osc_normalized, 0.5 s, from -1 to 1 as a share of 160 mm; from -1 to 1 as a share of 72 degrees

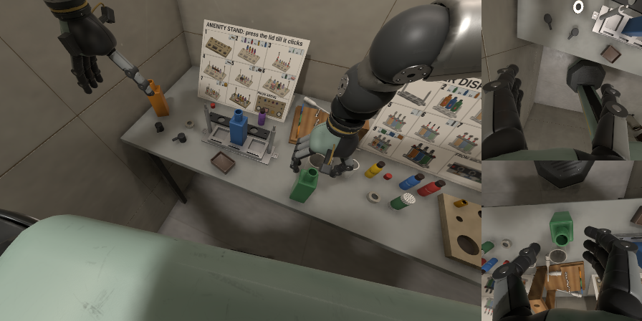R 404 -124 179, -1 0 -100, 18 98 -1, 71, tips 0 -45 145, 23 43 147, 0 44 147, -23 43 147. L 456 385 305, 0 0 -100, 0 -100 0, 126, tips 0 76 145, 23 -74 147, 0 -74 147, -23 -74 147. Base. Head 12 57. Camera 123 15 596, 53 11 -84, 20 -98 0

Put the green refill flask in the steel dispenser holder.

[-0.005, 0.000, -0.050, -0.001, 0.001, 0.005, -0.14, 0.000, 0.000, 0.000, 0.000, 0.000, 0.000, 0.000, 0.000, 0.000, 0.000, 0.000, 0.000, 0.000, 0.000, 0.000, 0.000, 0.000, 0.000, -1.00, 0.000, 0.000, 0.000, 0.000, 0.000, 0.000, 0.000, 0.000, 0.000, 0.000, 0.000, 0.000, 0.000, 0.000, 0.000, 0.000, 0.000]
